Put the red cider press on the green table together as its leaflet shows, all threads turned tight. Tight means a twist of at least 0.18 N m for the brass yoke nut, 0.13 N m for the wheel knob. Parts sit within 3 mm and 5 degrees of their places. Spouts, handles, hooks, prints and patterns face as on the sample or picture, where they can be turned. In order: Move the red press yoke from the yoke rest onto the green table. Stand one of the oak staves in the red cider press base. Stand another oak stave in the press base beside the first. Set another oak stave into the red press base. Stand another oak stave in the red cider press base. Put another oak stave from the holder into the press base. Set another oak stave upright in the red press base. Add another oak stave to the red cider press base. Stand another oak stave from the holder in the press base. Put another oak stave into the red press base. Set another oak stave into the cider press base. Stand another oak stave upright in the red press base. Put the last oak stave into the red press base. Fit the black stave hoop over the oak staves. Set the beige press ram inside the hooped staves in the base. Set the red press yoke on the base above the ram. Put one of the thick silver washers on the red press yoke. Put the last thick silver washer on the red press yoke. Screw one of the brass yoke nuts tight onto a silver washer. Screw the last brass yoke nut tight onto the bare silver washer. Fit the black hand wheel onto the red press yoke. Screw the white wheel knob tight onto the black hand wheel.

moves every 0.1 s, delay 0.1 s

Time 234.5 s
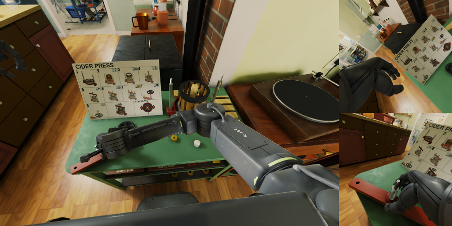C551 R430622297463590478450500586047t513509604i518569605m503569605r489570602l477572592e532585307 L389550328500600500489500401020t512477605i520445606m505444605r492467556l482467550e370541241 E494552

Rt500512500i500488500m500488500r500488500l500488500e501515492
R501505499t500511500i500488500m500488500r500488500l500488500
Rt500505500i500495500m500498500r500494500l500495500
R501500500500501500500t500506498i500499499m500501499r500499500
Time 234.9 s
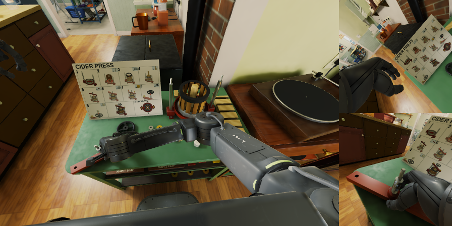C551 R430628297463590479450500586028t513518605i518559605m503559606r489559602l477560592e533591304 L389550328500600500489500401020t512477605i520445606m505444605r492467556l482467550e370541241 E494552

Rt501518495i500495498m500499498r500498499
Rt502527491i499489497m500495498r500496499
Rt501524491i499488496
R504493500t501526491i499484496m500491498l500497500
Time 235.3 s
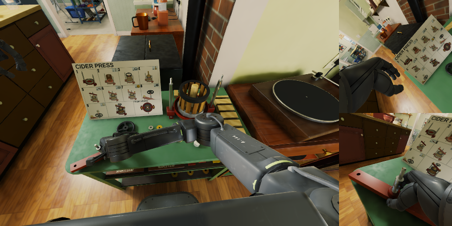C551 R430628298463591479450500587026t514520604i518559605m503559605r489558602l477559592e533591303 L389550328500600500489500401020t512477605i520445606m505444605r492467556l482467550e370541241 E494552

R509482502
R520472507500502500500t500524492r501495499
R534467512500503500500t500525491
R546466516500505500500e540477518
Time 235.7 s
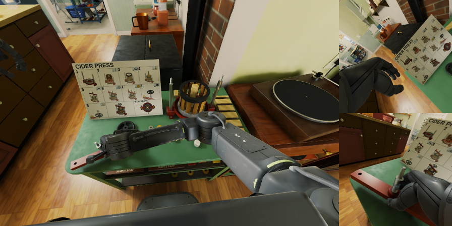C551 R433624298463591479451500587026t514521604i517559605m503558605r489557602l476556592e535590305 L389550328500600500489500401020t512477605i520445606m505444605r492467556l482467550e370541241 E494552

R553468519500505500500e547467521
R555469520500506500500e549457521
R555470520500506500500e552459516
R555470520500506500500e553464509
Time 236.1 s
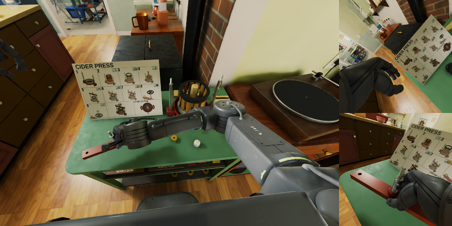C551 R448614304462590481456500590026t514520604i517559605m503558605r489557602l476556592e549581311 L389550328500600500489500401020t512477605i520445606m505444605r492467556l482467550e370541241 E494552

R556470520500506500500
R556470521500505500500
R555470521500505500500
R554471523500505499500t499526490i501484495l501498500
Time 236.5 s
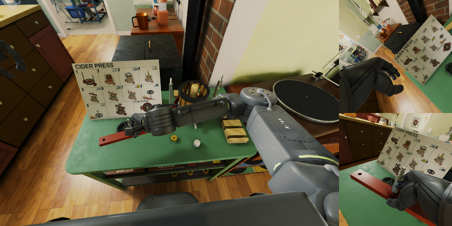C551 R466605311460590484462500593026t514520604i517559605m503558605r489557602l476556592e567571312 L389550328500600500488500401020t512477605i520445606m505444605r492467556l482467550e370541241 E494552

R553470525500506499500e552475485
R552470528500506500500e550475481
R550469530500506500500e548476479
R548470533500506500500e543478478
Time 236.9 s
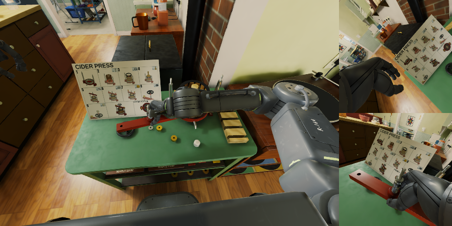C551 R483595319460590486468500595026t513520604i518558605m503558605r489557602l477556592e584564307 L389551328500600500488500401020t512477605i520445606m505444605r492467556l482467550e369541241 E494552

R546470535500506500500e535479479
R544470537500506500500e530481480
R544470538500506500500e528485480
R544470539501506500500e524486481
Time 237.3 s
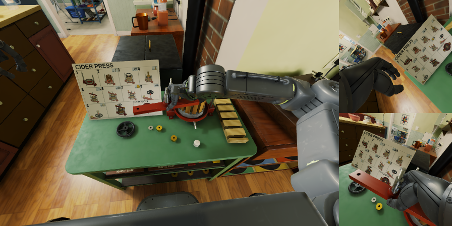C551 R498586331459590489475500597026t513520604i518558605m503558605r490557602l477556592e597557300 L389551328500600500489500401020t512477605i520445606m505444605r492467556l482467550e369541241 E494552

R543470539501506500500e519487484
R543470539501506500500t499527491i499486496l499498500
R543470538500506500500
R542473537500506500500
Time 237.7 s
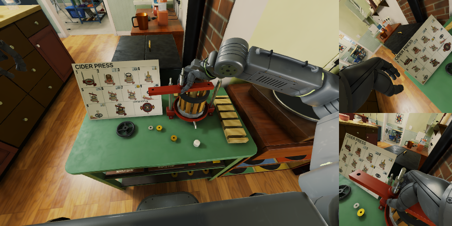C551 R512576344458590492481500598026t513520604i518558605m503558605r490557602l477556592e604552294 L389550328500600500489500401020t512477605i520445606m505444605r492467556l482467550e369541241 E494552

R540476535500505500500m501493498l501499500
R533486528500504500500
R521497518
R511505509
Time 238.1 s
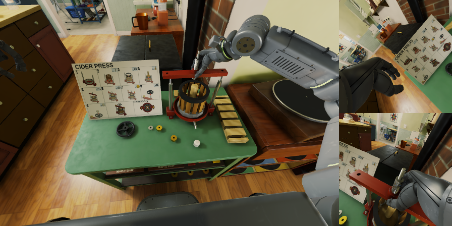C551 R526569355457590494487500599026t513520604i517558605m503558605r490557602l477556592e606550291 L389550328500600500489500401020t512477605i520445606m505444605r492467556l482467550e369541241 E494552

R504507503
R502504500501501500500
R501501499
hold
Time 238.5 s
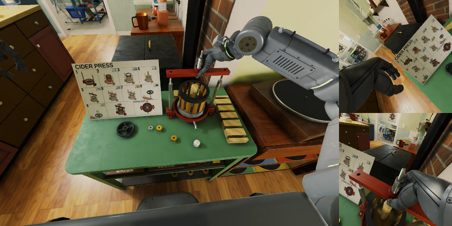C551 R528571358457590495488500599026t513520604i517558605m503558605r490557602l477557592e607551291 L389550328500600500489500401020t512477605i520445606m505444605r492467556l482467550e369541241 E494552

hold
R500502499500499499500
R499506499501498498500
hold
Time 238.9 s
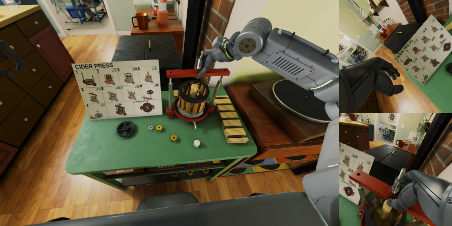C551 R528571358458591495488500599026t513520604i517558605m503558605r490557602l477557592e607551291 L389550328500600500489500401020t512477605i520445606m505444605r492467556l482467550e369541241 E494552

R500504499
R501502499
R501503499
R501503499
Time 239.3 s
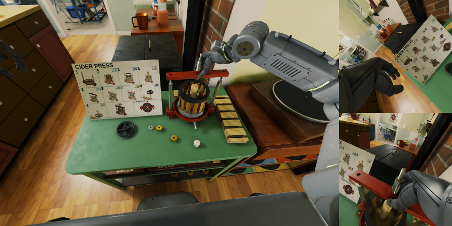C551 R528573358459591495487499599026t513520604i517558605m503558605r490557602l477557592e607552291 L389550328500600500489500401020t512477605i520445606m505444605r492467556l482467550e369541241 E494552

R500503499
R500502499
hold
hold
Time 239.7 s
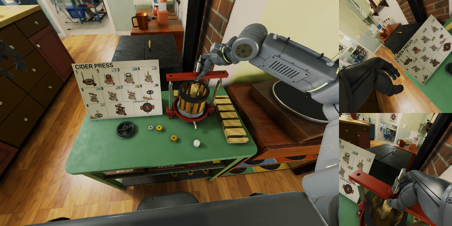C551 R528575358459591495487499599026t513520604i517558605m503558605r489557602l477557592e607553291 L389550328500600500489500401020t512477605i520445606m505444605r492467556l482467550e369541241 E494552

hold
R501504499
R501510499r500495498l499498499
R501515499
R501516499t499520494i500490497m500495498r500496499
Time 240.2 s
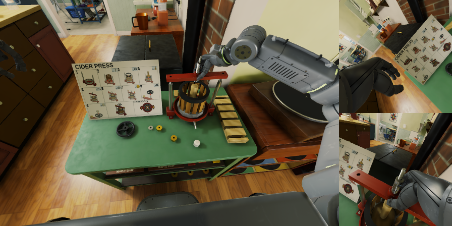C551 R528576358459591495487499599026t513520604i517558605m503558605r489557602l476556592e607553290 L389550328500600500489500401020t512477605i520445606m505444605r492467556l482467550e369541241 E494552

R501513498t500507498i500497499m500498499r500499500l501500500
R500507499t500499500i500501500m500501500r500501500
R500502499t500499500i500502500m500502500r500502500l500501501
Rt500499500i500502500m500502500r501502500l500503500
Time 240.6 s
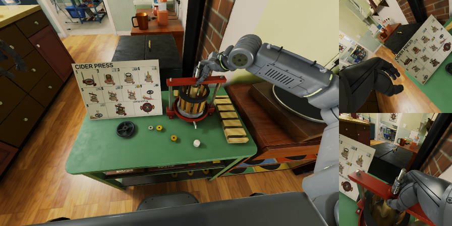C551 R528581358459591495487499599028t513518604i517559605m503558605r489558602l477557592e607555290 L389550328500600500489500401020t512477605i520445606m505444605r492467556l482467550e369541241 E494552

Rt500499500i500502500m500503500r501503500l500504500
Rt500494500i500505500m500505500r500506500l500508500
Rt500494500i500507500m500506500r500508500l500510500
Ri500504500r500506500
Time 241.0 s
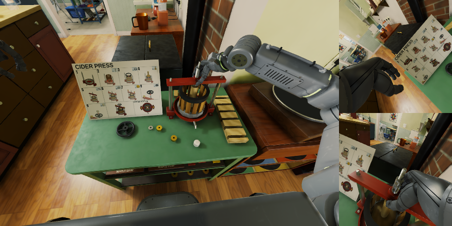C551 R528581358459591495487499599036t513514605i517563605m503563605r490563602l477563592e607555290 L389550328500600500489500401020t512477605i520445606m505444605r492467556l482467550e369541241 E494552

Rt500499500r500503500
R501496499e499496501
R501489499e500492501
R501484499
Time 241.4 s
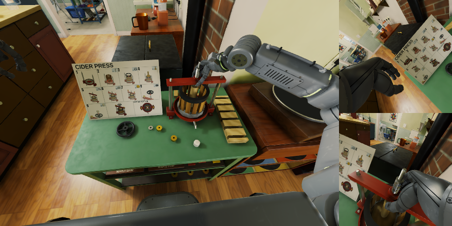C551 R528581358459591495487499599042t513512605i517566605m503566605r490567602l477569592e607555290 L389550328500600500489500401020t512477605i520445606m505444605r492467556l482467550e369541241 E494552

R501482499
R500485499
R500490499 L501499499
hold
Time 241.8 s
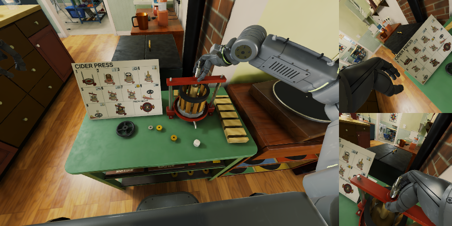C551 R528575358459591495487499599042t513512605i517566605m503566605r490567602l477569592e607552290 L389550328500600500489500401020t512477605i520445606m505444605r492467556l482467550e369541241 E494552

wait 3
Ri500501500m500499500
Rt500495500i499507501m500492497r500495498l500498500
Rt500487501i498515501m501476482r500481490l502485498
Rt500481499i496519499m502472466r502467470l505469486
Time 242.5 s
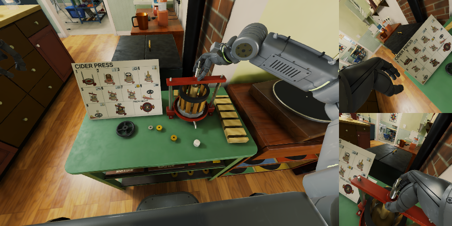C551 R528574358459591495487499599042t513511605i517568605m503564605r490566602l477569592e607551291 L389550328500600500489500401020t512477605i520445606m505444605r492467556l482467550e369541241 E494552

Rt500482498i496516497m502482467r502473463l505467468
Rm501493478r502487465l503480464
Rm500499490
Ri500501500m500499494l500500488
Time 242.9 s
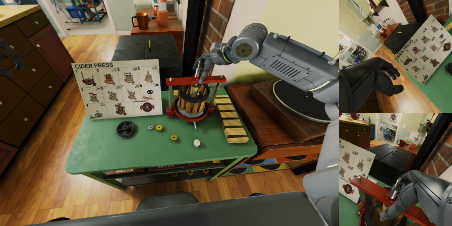C551 R528574358459591495487499599060t513491604i513588604m505538568r491533564l482532563e607551291 L389550328500600500489500401020t512477605i520445606m505444605r492467556l482467550e369541241 E494552

hold
Rl500500497
hold
R506499504500499499500t500509501i500495502
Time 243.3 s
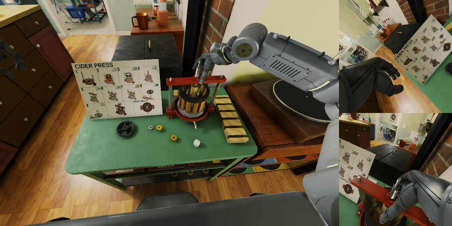C551 R528574358459591495487499599061t513489603i513589604m505537563r492534556l482532551e607551291 L389550328500600500489500401020t512477605i520445606m505444605r492467556l482467550e369541241 E494552

R517499513500499498500t500513497i500490499
R528499523501498496500t500515491i500489496l501500500
R536499530501497495500t500512487i500489490
R541498534501497494500t500510490i500489488
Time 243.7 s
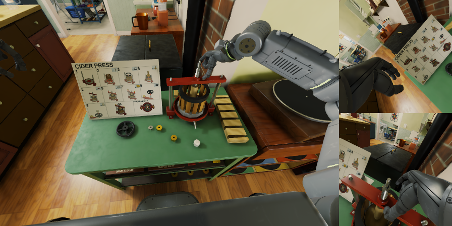C551 R534574363462592495485499599040t513504599i513577602m505537563r492534556l482533550e607551291 L389550328500600500489500401020t512477605i520445606m505444605r492467556l482467550e369541241 E494552

R542498535501497493500t500510494i500490491
R543497536502497493500t500505499i500496498
R543498536502497493500t500505499i500496498m500500499r500500499l500500499
R543499536502497493500t500501499i500497499m500500499
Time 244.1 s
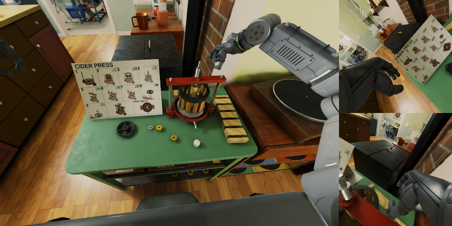C551 R546574373468594494482500598025t513514591i513567592m505537563r492534556l482533550e605551292 L389550328500600500489500401020t512477605i520445606m505444605r492467556l482467550e369541241 E494552

R543500536502497493500t500503499
R542505535502497493500t501510497i501493497m500500498r500500498l500501498e482496515
R540514533502497493500t501500500i500499500m500500501r500500501l500500501e480498517
R534526528502497493500t501503500i501494499m500500499r500501500l500500499
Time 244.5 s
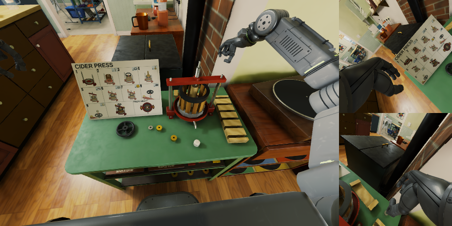C551 R562575387476597494477500597016t513520589i514561590m505537561r492534554l482533549e601551297 L389550328500600500489500401020t512477605i520445606m505444605r492467556l482467550e369541241 E494552

R527538522502497493500t500495501i500502501m500500502r500500501l500500501
R517547514503497493500m500500501
R509553507503497493500
R504556502503497493500
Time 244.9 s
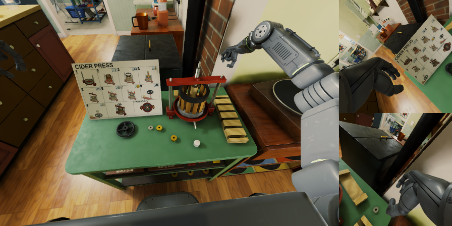C551 R571587394483598495473500596020t514517590i514562591m505537562r492534555l482533550e596553301 L389550328500600500489500401020t512477605i520445606m505444605r492467556l482467550e369541241 E494552

R501557500502497493500
R500557499502497493500
R499557499502497494500e494520500
R499555498502497494500
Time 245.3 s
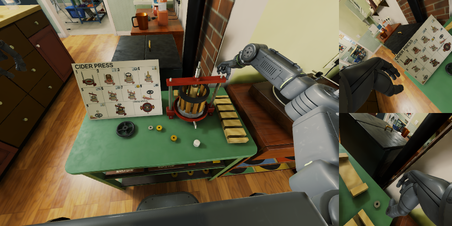C551 R572606395491600497470500595021t514516590i514562591m505537562r492534555l482533550e595561301 L389550328500600500489500401020t512477605i520445606m505444605r492467556l482467550e369541241 E494552

R499553498502497494500
R500546498502497495500
R500537499502498496500
R500525499502499497500
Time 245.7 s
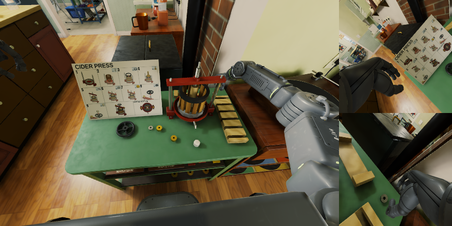C551 R571623395498600499467500594021t514516590i514562591m505537562r492534555l482533550e593568301 L389550328500600500489500401020t512477605i520445606m505444605r492467556l482467550e369541241 E494552

hold
hold
R500501499
hold
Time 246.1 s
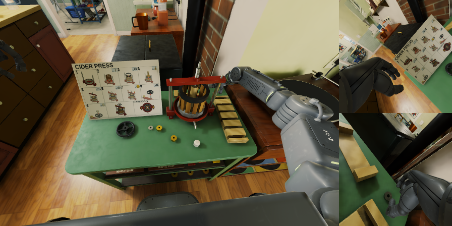C551 R571628395500600500466500594021t514516590i514562591m505537562r492534555l482533550e591571301 L389550328500600500489500401020t512477605i520445606m505444605r492467556l482467550e369541241 E494552

hold
R500506498
R500513498
R500519498
R500519498t500503500i500498500
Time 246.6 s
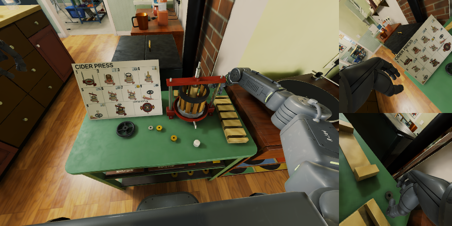C551 R571630395500600500466500594021t514516590i514562591m505537562r492534555l482533550e591572301 L389550328500600500489500401020t512477605i520445606m505444605r492467556l482467550e369541241 E494552

R500515498t501505500i500496500
R500509499i500496501
R500505499i500496501
Rt500502500i500496500
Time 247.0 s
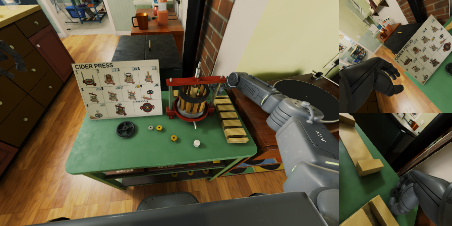C551 R571635394500600500466500594017t514519590i514560591m505537562r492534555l482533550e589574301 L389550328500600500489500401020t512477605i520445606m505444605r492467556l482467550e369541241 E494552

Ri501495500
Rt500502500
Rt500503500i500496501
Rt500501500i500501500
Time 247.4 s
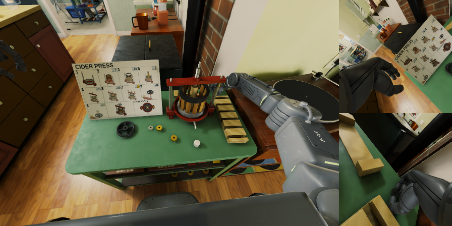C551 R571636395499600500466500594011t514522590i515555591m505537562r492534555l482533550e589575302 L389550328500600500489500401020t512477605i520445606m505444605r492467556l482467550e369541241 E494552

Ri500498499m500500499
Rt500503498i500496498m500500497r500500498l500500498
R501497498t500505498i501494498
R501492498m500500497r500500497l501500498
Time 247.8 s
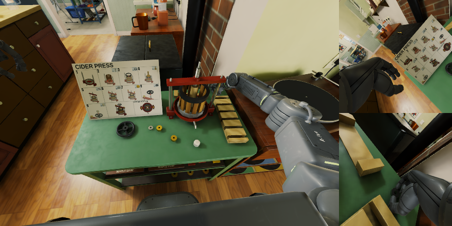C551 R571636395500600500466500594010t514523590i515554591m505537562r492534555l482533550e589575302 L389550328500600500489500401020t512477605i520445606m505444605r492467556l482467550e369541241 E494552

R501483499t500505499i501493498m500500497l501501498
R500473499t500506499r500500498
R500461499m500500497r500500498l500500498
R500449499i501493497r500500498l500500498e512475499
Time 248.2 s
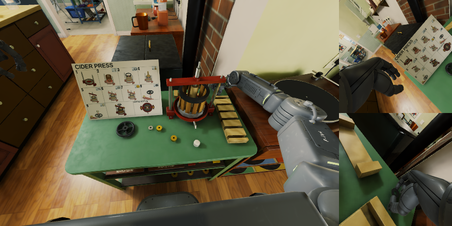C551 R571632394500600500466500594009t514524590i515554591m505537558r492534552l483534547e590573301 L389550328500600500489500401020t512477605i520445606m505444605r492467556l482467550e369541241 E494552

R500439499
R501434498t500506497m500500498r500500498l500500498
R499432496
R497432492
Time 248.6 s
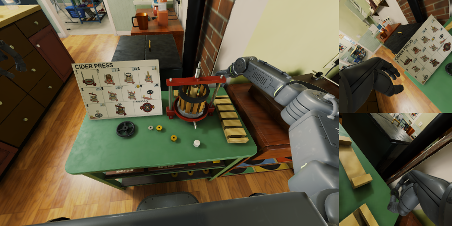C551 R571614394500600500466500594009t514523591i515553591m505537555r492534550l482534545e595564300 L389550328500600500489500401020t512477605i520445606m505444605r492467556l482467550e369541241 E494552

R494434484m500501498r500501499l500501499
R490439474e518473488
R485446463e521477483
R480455454499499500500
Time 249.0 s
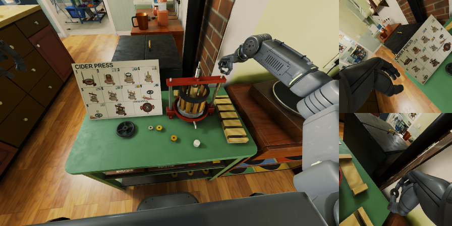C551 R569592390500600501466499594009t514524590i515554591m505538553r492534548l482534543e600556297 L389550328500600500489500401020t512477605i520445606m505444605r492467556l482467550e369541241 E494552

R477462447r499501499
R475467444
R476473445
R478478449
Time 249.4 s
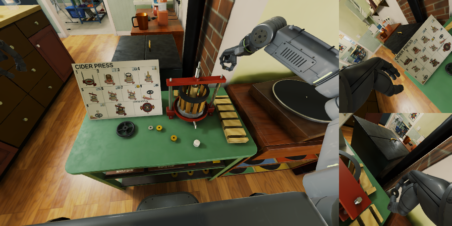C551 R562579375500600500466500594009t514524590i515554592m505538553r491535548l482535543e608550290 L389550328500600500489500401020t512477605i520445606m505444605r492467556l482467550e369541241 E494552

R483488460
R489500474
R494507487
R498508494
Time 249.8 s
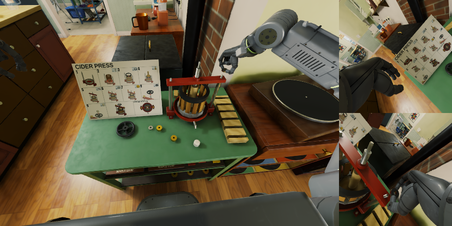C551 R556573361500600500466500594009t514524590i515554592m505538553r491535547l482535543e612549285 L389550328500600500489500401020t512477605i520445606m505444605r492467556l482467550e369541241 E494552

R499505498
hold
hold
hold
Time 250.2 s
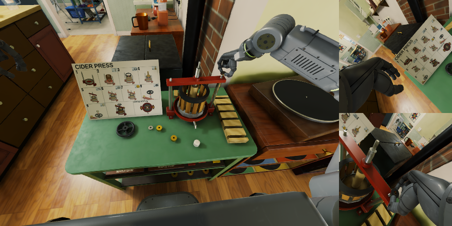C551 R555576360500600500466500594009t514524590i515554592m505538553r491535547l482535543e612550284 L389550328500600500489500401020t512477605i520445606m505444605r492467556l482467550e369541241 E494552

R500501499498500500500
R500503500497501500500
hold
hold
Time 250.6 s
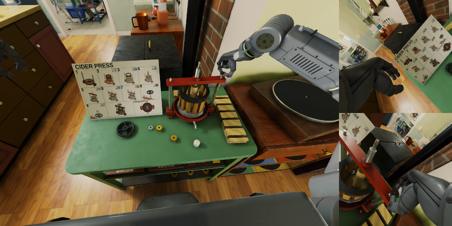C551 R555576360500600498466502594009t514524590i515554592m505538553r491535547l482535543e612550285 L389550328500600500489500401020t512477605i520445606m505444605r492467556l482467550e369541241 E494552

R500502499
R500503499
R500504499
R500503499
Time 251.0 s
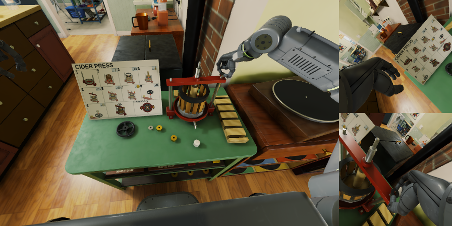C551 R555577360500600497466503594009t514524590i515554592m505538553r491535547l482535543e612550285 L389550328500600500489500401020t512477605i520445606m505444605r492467556l482467550e369541241 E494552

R501502499
hold
hold
hold
R500503499
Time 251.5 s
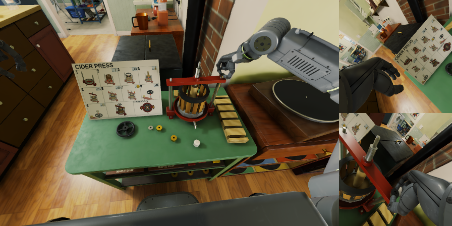C551 R555578360500600497466503594009t514524590i515554592m505538553r491535547l482535543e612550285 L389550328500600500489500401020t512477605i520445606m505444605r492467556l482467550e369541241 E494552

R500507499t500504498i501494497r500501499
R500508499t500502499i500498499r500501500
Rt500499500i500501500r500499500
Rt500498500r500499500
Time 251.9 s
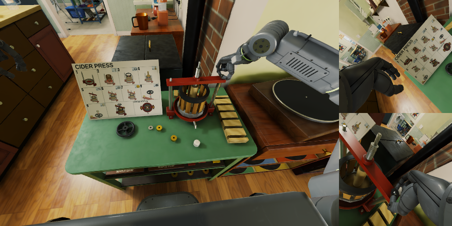C551 R555580360500600497466503594010t514524590i515554592m505538553r491536547l482535543e612551285 L389550328500600500489500401020t512477605i520445606m505444605r492467556l482467550e369541241 E494552

Rt500497500i500502500
Rt500497500i500503500
Rt499495500i499506500m500500502r500500501l500500501
Rt499497500m500499505r500500503l501498502
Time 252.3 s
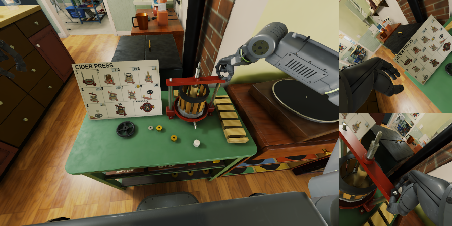C551 R555580360500600497466503594014t514521590i515556592m505538553r491535547l482535543e612551285 L389550328500600500489500401020t512477605i520445606m505444605r492467556l482467550e369541241 E494552

Rt500498500m500498506r500499503l500499504
R500492499m500499506r500499505l500499503
R500479499m500500505e497489503
R494472491500499501500t500499500i500501500r500500503l500500501e498488502
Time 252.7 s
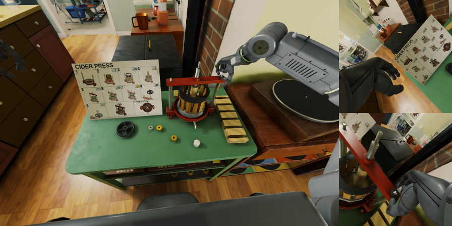C551 R555580360500600497466503594018t514518591i514561592m505536559r492534551l482533546e612551285 L389550328500600500489500401020t512477605i520445606m505444605r492467556l482467550e369541241 E494552

R482473478499497502500l500500501e500487499
R471487465499496503500i500501500m500500501r500500502l500500501e502489496
R464505458499496504500l500500501e504494494
R462521455498496504500l501500501
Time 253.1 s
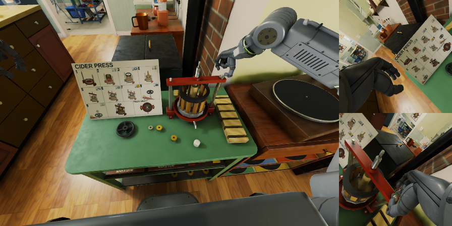C551 R550572355498600496464503593020t514517591i514562592m505536562r492534554l481533548e612547284 L389550328500600500489500401020t512477605i520445606m505444605r492467556l482467550e369541241 E494552

R460530454498495505500l501500502
R460533454498495505500
R458534454498495505500
R456535458498495505500
